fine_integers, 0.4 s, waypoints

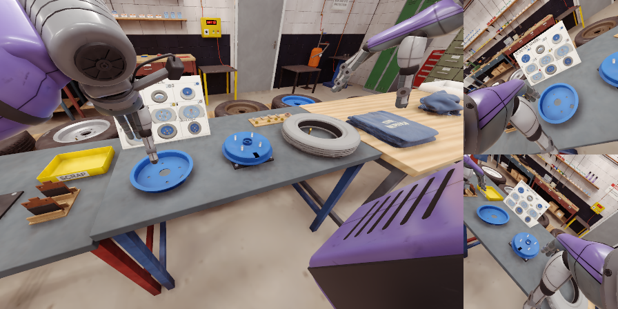R 301 -457 338, 0 0 -100, 100 0 0, 96, tips 15 -12 123, 21 106 124, 4 106 125, -13 107 122. L 525 -48 238, 0 0 -100, -100 0 0, 96, tips 15 12 123, 21 -106 124, 4 -106 125, -13 -107 122. Base. Head -34 38. Camera 181 -47 436, 65 -43 -62, -55 -83 0
30051,-45658,33806,22206,22210,-2,9600,1493,-1202,12307,2113,10563,12425,394,10631,12533,-1255,10666,12163,52487,-4832,23814,22211,-22203,12,9600,1509,1201,12308,2106,-10572,12421,399,-10626,12528,-1252,-10685,12156,0,0,0,-5870,6703

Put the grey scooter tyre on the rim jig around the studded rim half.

30062,-45747,33762,22219,22217,1,9600,1492,-1200,12307,2113,10562,12425,393,10631,12533,-1256,10666,12164,52494,-4915,23803,22212,-22203,2,9600,1509,1201,12308,2106,-10572,12421,399,-10626,12528,-1251,-10685,12156,2617,-5220,-811,-5871,6706
